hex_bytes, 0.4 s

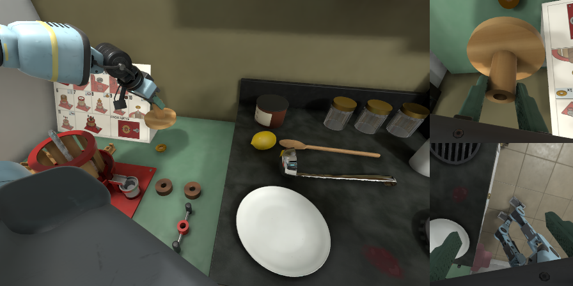R 374 146 -13, 0 100 1, 29 1 -96, 110. L -201 380 605, 27 87 42, -83 -1 56, 35. Base. Head 33 43. Camera 1372, 0 68 73, 100 0 0

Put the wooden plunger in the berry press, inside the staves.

8008008008008008000009557C43F58B67F9901FFF800800800800800
